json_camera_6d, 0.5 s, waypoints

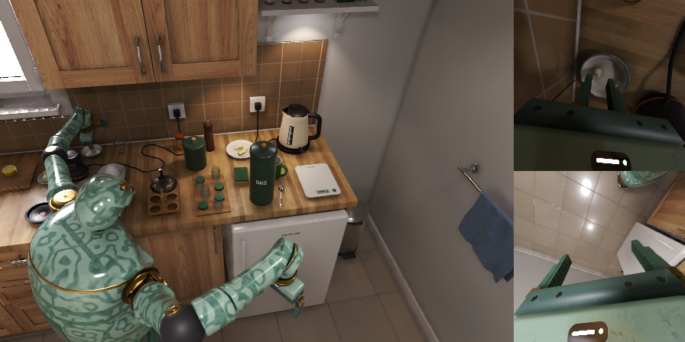R 65 363 1035, -2 75 67, -73 -47 50, 110. L -828 -133 1843, -14 56 82, 17 82 -54, 26. Base. Camera 1215, 2 -74 -67
{"right": {"position": [0.065, 0.363, 1.035], "rotation": [-0.681, 0.476, -0.557, -0.732, -0.467, 0.496], "gripper": 0.110}, "left": {"position": [-0.828, -0.133, 1.843], "rotation": [0.976, -0.063, 0.207, 0.168, 0.825, -0.540], "gripper": 0.026}, "base": [0.000, 0.000, 0.000]}

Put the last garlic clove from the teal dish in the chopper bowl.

{"right": {"position": [0.065, 0.363, 1.035], "rotation": [-0.681, 0.477, -0.556, -0.732, -0.467, 0.496], "gripper": 0.110}, "left": {"position": [-0.832, -0.120, 1.867], "rotation": [0.977, -0.065, 0.205, 0.169, 0.823, -0.543], "gripper": 0.023}, "base": [0.000, 0.000, 0.000]}
